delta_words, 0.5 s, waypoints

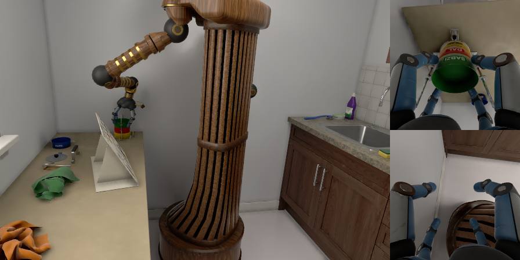R 260 796 1932, 54 83 15, -33 37 -86, 126, tips 0 -73 179, 73 0 179, 0 73 179, -73 0 179. L -483 531 1831, -26 97 -3, 78 18 -60, 110, tips 0 65 178, 65 0 178, 0 -65 178, -65 0 178. Base. Camera 1447, 1 30 95, 100 -5 0

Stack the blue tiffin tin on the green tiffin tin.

R right 0 close 1i500500500m500500500r500500500 L left 8 up 105 near 6 cw 6 open 35t500518500i518500500m500482500r482500500 B500500500
